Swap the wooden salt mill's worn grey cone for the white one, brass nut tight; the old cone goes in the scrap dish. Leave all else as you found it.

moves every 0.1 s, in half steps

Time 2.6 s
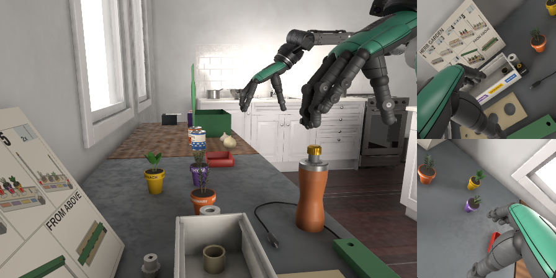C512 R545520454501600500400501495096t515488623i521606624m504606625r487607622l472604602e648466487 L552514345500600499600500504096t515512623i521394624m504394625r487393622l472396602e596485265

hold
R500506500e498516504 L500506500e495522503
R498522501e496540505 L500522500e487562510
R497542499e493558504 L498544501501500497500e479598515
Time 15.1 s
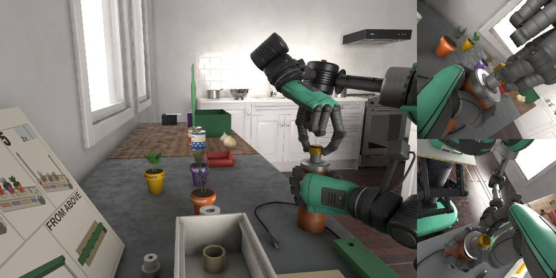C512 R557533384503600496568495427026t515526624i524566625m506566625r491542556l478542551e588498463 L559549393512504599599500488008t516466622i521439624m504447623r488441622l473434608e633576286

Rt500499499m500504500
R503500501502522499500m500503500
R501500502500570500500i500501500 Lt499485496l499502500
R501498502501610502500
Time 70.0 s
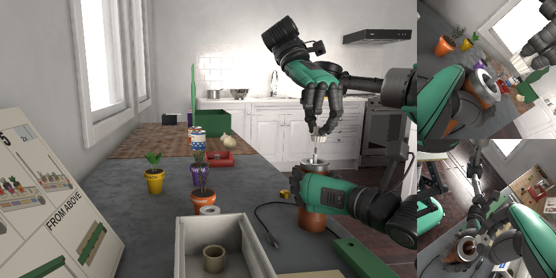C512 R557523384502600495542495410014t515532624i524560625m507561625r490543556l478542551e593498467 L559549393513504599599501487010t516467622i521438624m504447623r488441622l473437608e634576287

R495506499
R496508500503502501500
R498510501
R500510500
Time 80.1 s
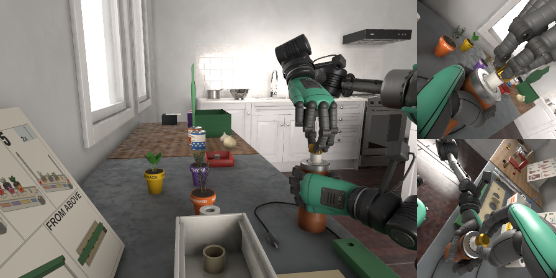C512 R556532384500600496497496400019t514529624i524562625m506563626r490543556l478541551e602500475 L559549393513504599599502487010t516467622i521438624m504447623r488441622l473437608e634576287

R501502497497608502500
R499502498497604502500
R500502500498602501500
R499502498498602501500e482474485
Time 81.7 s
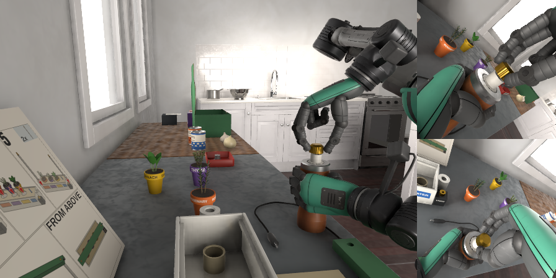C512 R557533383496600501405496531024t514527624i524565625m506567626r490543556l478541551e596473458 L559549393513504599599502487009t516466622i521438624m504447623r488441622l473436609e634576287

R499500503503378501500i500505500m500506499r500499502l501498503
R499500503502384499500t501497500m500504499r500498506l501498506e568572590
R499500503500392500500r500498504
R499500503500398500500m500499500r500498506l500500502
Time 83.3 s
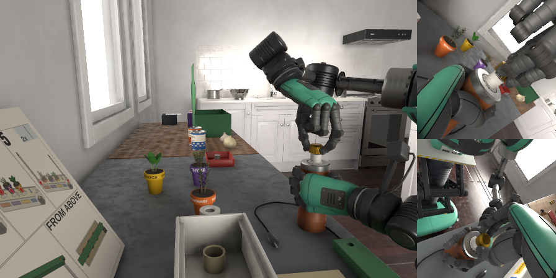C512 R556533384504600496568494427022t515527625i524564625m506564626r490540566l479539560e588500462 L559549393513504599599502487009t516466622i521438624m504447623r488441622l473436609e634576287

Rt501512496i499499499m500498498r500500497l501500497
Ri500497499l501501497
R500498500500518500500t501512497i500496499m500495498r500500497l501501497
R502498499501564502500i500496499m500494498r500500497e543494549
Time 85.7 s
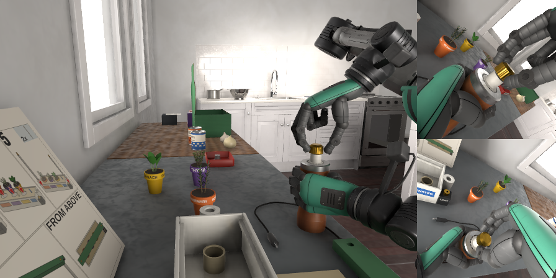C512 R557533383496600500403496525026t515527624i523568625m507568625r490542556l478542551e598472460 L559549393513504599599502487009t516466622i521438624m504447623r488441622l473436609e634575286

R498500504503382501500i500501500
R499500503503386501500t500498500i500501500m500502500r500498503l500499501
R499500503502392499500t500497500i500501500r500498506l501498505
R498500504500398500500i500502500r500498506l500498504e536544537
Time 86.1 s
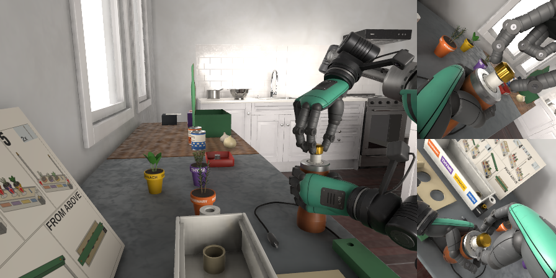C512 R557533383496600498416496446030t515525624i523569625m507570625r490541559l478541552e609487477 L559549393513505599599502487009t516466622i521438624m504447623r488441622l473436609e634575286

R497500502499402498500t500498501r500500503l501498504
R497498502499402498500r500500502l501499504
R498498501499402498500r500500502l501500504e466544490 Le500502500
R498500501499396498500r500500502
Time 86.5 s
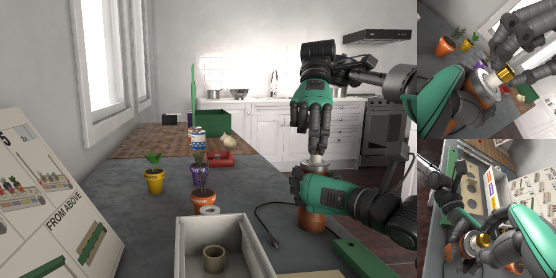C512 R556532384498600496469495405033t514523625i523571625m507571625r490540563l479539558e608493478 L559549393513504599599502487009t516466622i521438624m504447623r488441622l473436609e633575286

R498502501501384497500r500500502
R497498499501376497500r500500502l500500501
R499498498501374497500t501502500i500501501
R499498498499404498500t501507500i500495501m500495501
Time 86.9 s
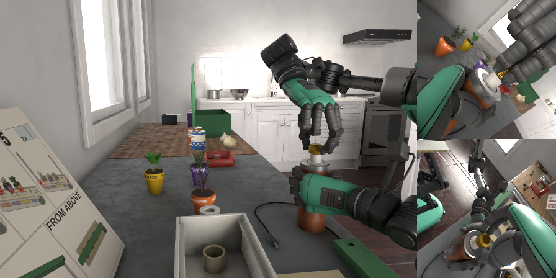C512 R556533384502600496550495414033t515523625i523571625m507571625r490540566l479539560e593498467 L559549393513504599599502487009t516466622i521438624m504447623r488441622l473436609e633576287

R499500498499452498500i500489500m500489500
R501500502502486499500t500506500i500491500
Rt500500499i500493500m500494500
Rt500506498i500499499m499499499
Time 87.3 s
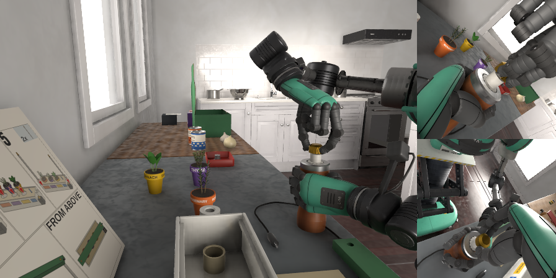C512 R556532384503600496568495427022t515526625i524563626m507563626r490540566l479539560e588499462 L559549393513504599599502487009t516466622i521438624m504447623r488441622l473436609e633576287

Rt501512497i500497499m499497498r500500498l500500498
Rt501518496i499495498m499494497r500500497l501500497
R500500500500532500500t501516496i499494498
R502500499500580500500t502516496i499493498m500492497r500500497l501501497e554494558
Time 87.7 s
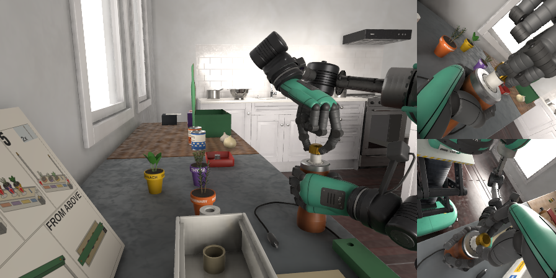C512 R556533384503600496562495422019t515529624i524563626m506564625r490540563l479539557e590499463 L559549393513504599599502487009t516466622i521438624m504447623r488441622l473436609e634576286

R503500501498614501500r500500497
R503500501498626501500l500500498
R502500499498622501500t501515496r500500497l500500498e575486555
R501500497498612501500
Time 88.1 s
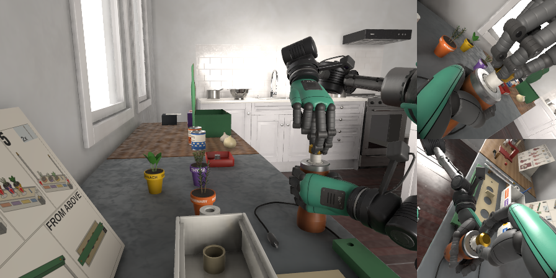C512 R556533384500600496484496401019t515529624i524563626m506564625r490540560l479540555e605497477 L559549393513504599599502487009t516466622i521438624m504447623r488441622l473436609e633576286

R502500499498604501500r500501497l500501498
R500500500497602502500 Lt499486496i500507498l500503499
R499500498497602502500
R499500498498604501500r499501499l500501498e471458471
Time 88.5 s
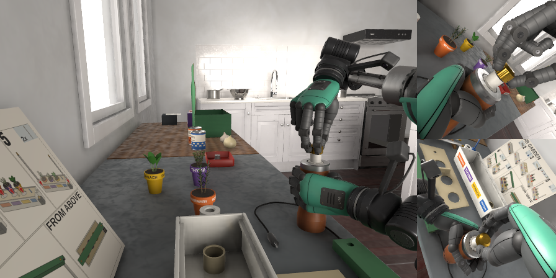C512 R557533384497600496422495437019t515529624i524563626m506564625r490541557l479541553e609493479 L559549393513504599599502487009t516466622i522439624m504447623r488441622l473437608e633576286

R498498497498610501500
R500498496498616501500
R500498496498622501500t502515496r500501499e419434397
R500498496499626498500e423434381
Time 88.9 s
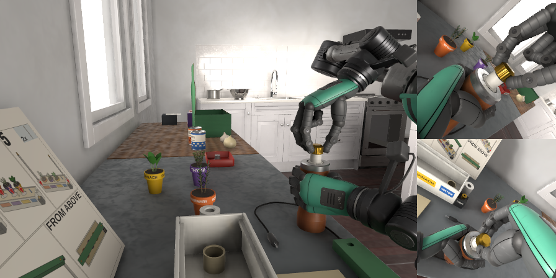C512 R557533383495600499401496513019t515529624i524563626m506564626r490542556l478542551e597482465 L559549393513504599599502487008t516466622i522439624m504447623r488441622l473437608e633576286

R501500495499626498500e448416368
R502500496502604499500t501508498i499496499m500495498e481412383
R502500499503558501500t500501500i500499500m500499500e503436428
R501500502502498499500t500499500i500501500m500501500
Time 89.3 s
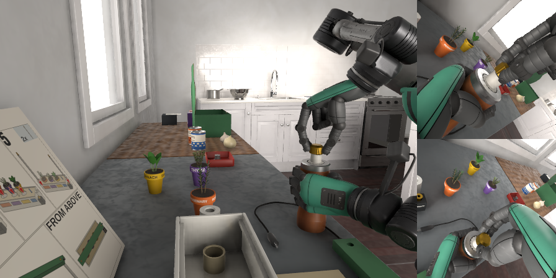C512 R556533383496600503432495573020t515529625i524564626m506565626r490542556l478542551e591467444 L559549393513504599599502487009t516466622i522439624m504447623r488441622l474437608e634576287

R499500503501434497500t500498500i500501500e531504559
R500500504502392499500t500497500i500502500m500501500
R502498503503376501500t500497500i500502500m500502500
R502500503503376501500t500494500i500507500m500506500r500500503l500499501e567572618
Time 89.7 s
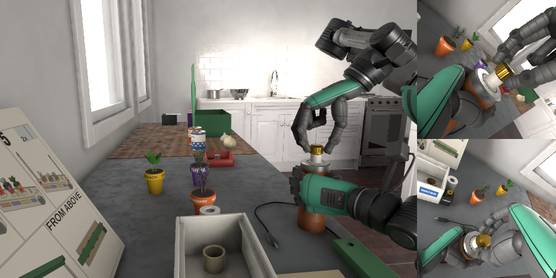C512 R557533383495600500402496519025t515526625i525566626m506567626r490542556l478542551e599472461 L559549393513504599599502487008t516466622i522439624m504447623r488441622l474437608e633576286

R499500503502382499500t500496499m500504499r500499504l500498505
R499500503502390499500i499504499r500498507l500499504
R498500504502398499500l500499503
R497500502500402500500r500500504l501499504
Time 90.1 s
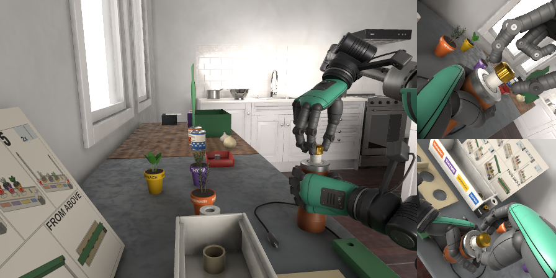C512 R557533383496600498418496443034t515522624i524571625m506571625r490540563l478540555e610486477 L559549393513504599599502487008t516466622i522439624m504447623r488441622l474437608e633575286

R498500501499404498500t500500501r500500502l501499504e508530514
R498500501499406498500r500500502e487532501
R497500499499406498500r500500502e463540489
R498502501499396498500l500500501
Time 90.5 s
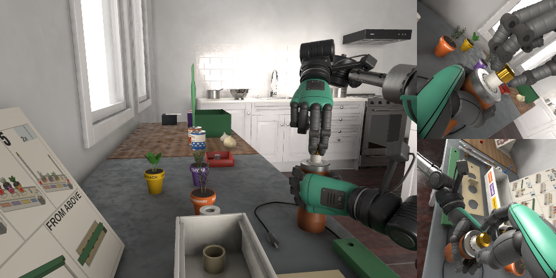C512 R557533384498600496471496405034t515522625i524571625m506571625r490540565l479539559e608493478 L559549393513504599599502487008t516466622i522439624m504447623r488441622l474437608e633576286

R498500501499384498500
R497496499499376498500
R497500499501374497500t500502499m500499500
R499500498501408497500t500508499i500494500m500494500 Lt500485496i500505499l499502500
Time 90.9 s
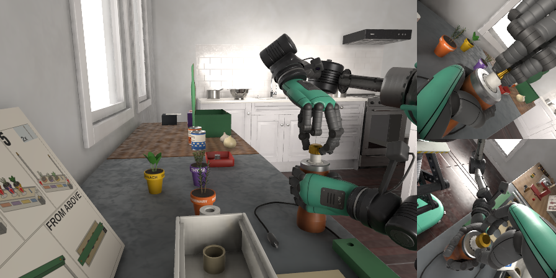C512 R556533384502600495552495415034t515523625i524571625m506571625r490540566l479539560e592497466 L559549393513504599599502487008t516466622i522439624m504447623r488441622l474437608e633576287

R499500498502456499500t500511500i500489500m500489500
Ri500489500m500493500
Rt500501499i500502499m500502499r500500499
Rt501506497i499503499m500500498r500500497l501501498
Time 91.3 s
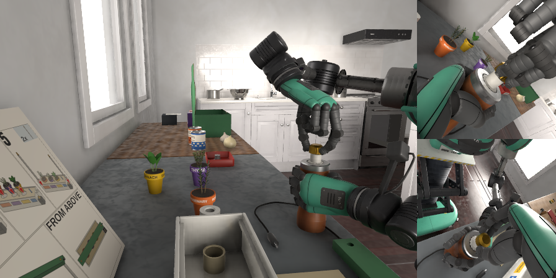C512 R556533384503600496567495426021t515528625i524563626m506564626r490540566l479539560e589498462 L559549393513504599599502487009t516466622i522439624m504447623r488441622l473437608e633576287

Rt501507497i499502499m500499498
R500500500500502500500i500498500m500497500r500500497l501500497
R502498499500536500500m500496500r500500497l500500498e528494530
R502498499500584500500t501507499i500497500m500496499l500500498
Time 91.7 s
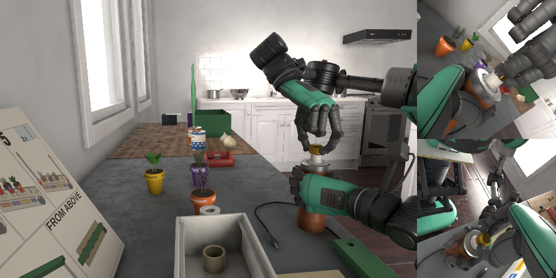C512 R556533384503600496561495421022t515529624i524565625m506565625r490540562l479539556e590498464 L559549393513504599599502487009t516466622i522439624m504447623r488441622l473437608e634576287

R503500501498616501500t501509498r500500497l500500498
R504500502498626501500t501510498i499497499m500496498l501501498e585492570
R502498499498620501500t501511497m500495498r500501497l500501498
R502500496497608502500t501512497i499496499m500494498l500501498
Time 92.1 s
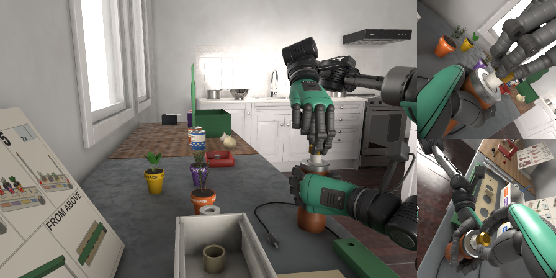C512 R556533384500600496482496402021t515530624i523565625m506565625r490541559l479540554e605496477 L559549393513504599599502487009t516466622i522439624m504447623r488441622l473437608e633576286

R501498497497600502500r500501497l500500498
R502498499498598501500t502513497i500495499m500493498l500501498e518476506
R501498497498598501500r499501498
R501498497499602503500
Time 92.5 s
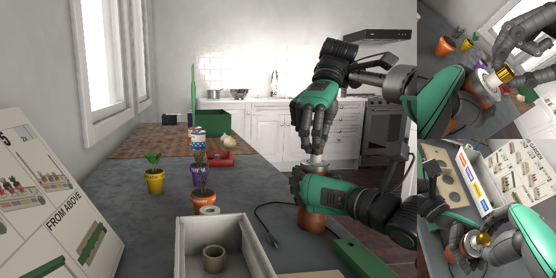C512 R557533384497600497423496436020t515530624i524565625m507565625r490542556l478541551e610492479 L559549393513504599599502487009t516466622i522439624m504447623r488441622l473437608e634575286

R500498496499608503500e449448451 Lt501485496
R500498496498614501500
R500498496498620501500e423432399
R500498496498626501500
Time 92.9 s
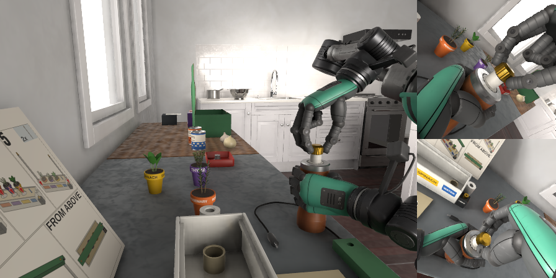C512 R557533383497600499401497510020t515530624i524565625m507565625r490542556l478542551e598481466 L559549393513504599599502487009t516466622i522439624m504447623r488441622l473437608e633576286

R501500495501626502500e441424367
R501500495503608501500t501507498i499497499m500495498e473416378
R501498497503564501500t500501500i500499500m500499500e500434423
R500498500502504499500t500499500i500501500m500501500
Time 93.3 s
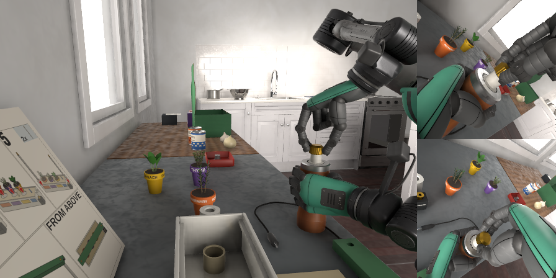C512 R557533383496600502430496571020t515531624i524566625m507566625r490542556l478542551e591467444 L559549393513504599599502487009t516466622i522439624m504447623r488441622l473437608e634576286

R499500503502440499500t500498500e528502551
R500500504502396499500t500497500i500501500m500501500
R500498504503378501500t500497500i500502500m500502500e560548623
R500498504501378502500t500495500i500504500m500504499r500499502l500499501
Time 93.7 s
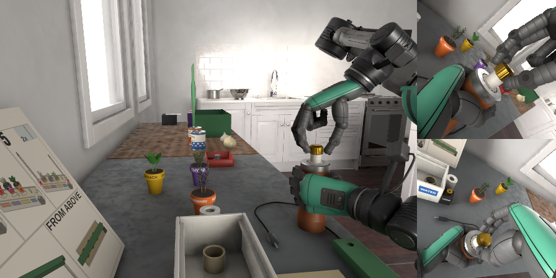C512 R557533383496600501405496531025t515528624i524567625m507568626r490542556l478542551e599471460 L559549393513504599599502487009t516466622i522439624m504447623r488441622l473437608e633576286

R499498503501382502500m500503499r500499504l501497503
R499502503502388499500t500496500l501498505
R498500504502396499500r500499506e546556554
R498500504500402500500l500500502
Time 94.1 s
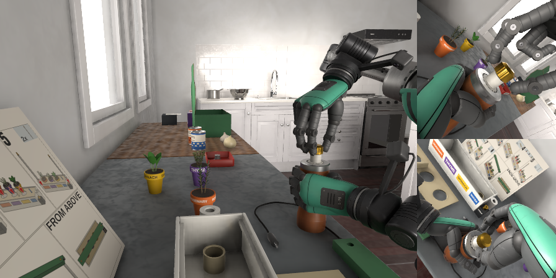C512 R557533383497600498417496444033t515523624i524571625m507571625r490541561l479539556e610486477 L559549393513504599599502487009t516466622i522439624m504447623r488441622l473437608e633575286

R498500501499406498500r500500504l500500502
R498500501499408498500r500500502
R497500502499406498500r500500502l501500502e464542491
R498500501501398497500
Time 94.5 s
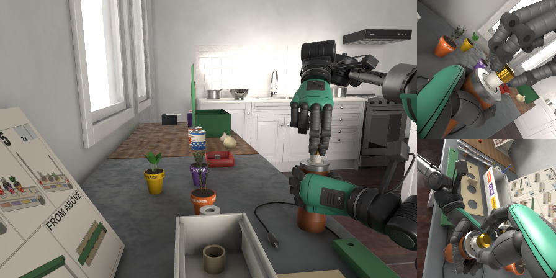C512 R557533384498600496469495405034t515523624i524571625m507571625r490540565l478539558e609493478 L559549393513504599599502487009t516466622i522439624m504447623r488441622l473437608e633576286

R498502501501386497500l500500502
R497498499499376498500l500500501
R497500499499372498500
R499500498500402500500t500505500i499494500m500495500
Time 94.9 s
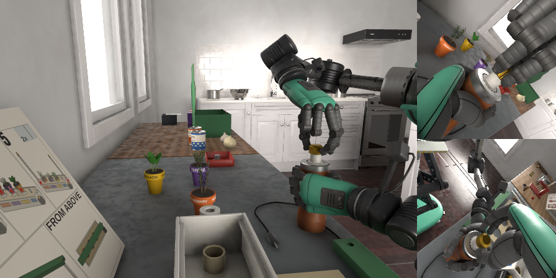C512 R556533384502600495550495414034t515523624i524571625m507571625r490540566l478539559e593497467 L559549393513504599599502487009t516466622i522439624m504447623r488441622l473437608e633576287

R499500498502452499500t500511500i499489500m500489500
Rt500508500i500492500m500492500
Rt501502499i500501499m500501499
Rt501507497i499500498m499501498r500500497l501500498
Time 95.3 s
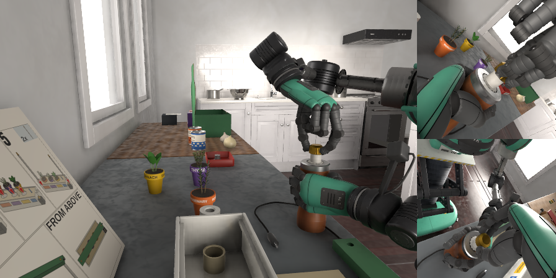C512 R556533384503600496567495426023t514527625i524564625m507565625r490540566l478539559e589498462 L559549393513504599599502487009t516466622i522439624m504447623r488441622l473437608e633576287

Rt502512496i499498498m499498498
Rr500500497l501500497
R502498499500532500500t501512497i500495499m500496499r500500497l501500497
R502498499500580500500e553494557
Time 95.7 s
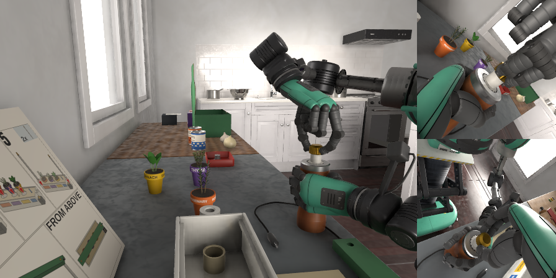C512 R556533384503600496562495421021t515529623i523564624m506565624r490540562l479539556e590498463 L559549393513504599599502487009t517466622i522439624m504447623r488441622l473437608e634576287

R503498501498614501500r500500497l500500498
R505500501498626501500m500496499r500501497l500500498e588486573
R503500498498620501500i499495499l500501498
R501498497498608501500m500495499r500501497l500501498
